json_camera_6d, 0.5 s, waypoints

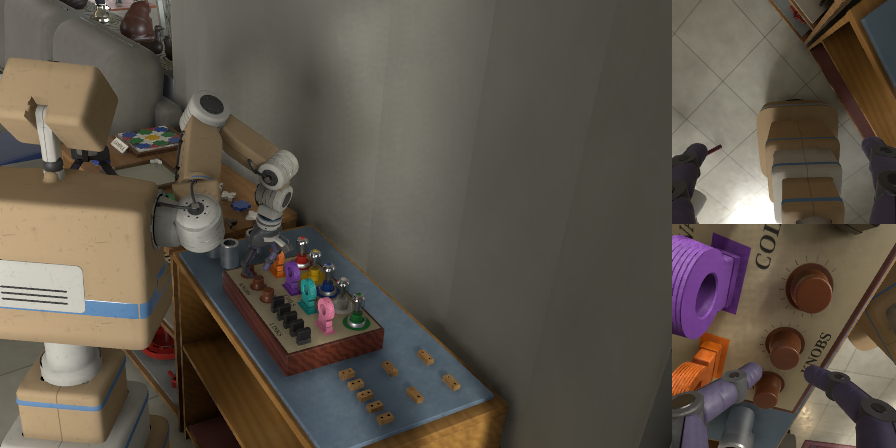R -195 115 1847, -22 78 58, -69 30 -66, 35, tips 0 -27 146, 0 25 146. L -610 -75 1864, -6 89 46, 100 8 -2, 126, tips 0 75 146, 0 -74 147. Base. Camera 1079, 6 -89 -46
{"right": {"position": [-0.195, 0.115, 1.847], "rotation": [0.693, 0.543, -0.474, -0.687, 0.298, -0.663], "gripper": 0.035, "thumb": [0.000, -0.027, 0.146], "index": [0.000, 0.025, 0.146]}, "left": {"position": [-0.610, -0.075, 1.864], "rotation": [0.054, -0.454, 0.890, 0.997, 0.080, -0.019], "gripper": 0.126, "thumb": [0.000, 0.075, 0.146], "index": [0.000, -0.074, 0.147]}, "base": [0.000, 0.000, 0.000]}

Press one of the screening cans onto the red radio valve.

{"right": {"position": [-0.235, 0.055, 1.912], "rotation": [0.874, 0.428, -0.230, -0.410, 0.394, -0.823], "gripper": 0.067, "thumb": [0.000, -0.043, 0.145], "index": [0.000, 0.042, 0.146]}, "left": {"position": [-0.611, -0.075, 1.865], "rotation": [0.053, -0.455, 0.889, 0.997, 0.079, -0.020], "gripper": 0.126, "thumb": [0.000, 0.075, 0.146], "index": [0.000, -0.074, 0.147]}, "base": [-0.001, -0.001, 0.001]}
